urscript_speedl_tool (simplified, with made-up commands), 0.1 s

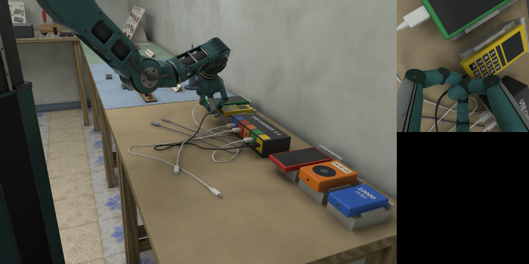R 81 411 1082, 33 93 14, 77 -17 -62, 7, tips 0 -10 137, -13 -7 121, -9 5 138. Base. Camera 1296, 1 41 91, 100 -2 0

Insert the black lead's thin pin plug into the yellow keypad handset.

speedl(in_tool([-0.035, -0.019, -0.008, 0.00, 0.00, 0.00]), a=5)
rq_move(255)
set_thumb([0.000, -0.110, 0.100])
set_index([0.007, 0.004, 0.010])
set_middle([-0.140, 0.080, 0.160])
set_base([0.000, 0.000, 0.00])
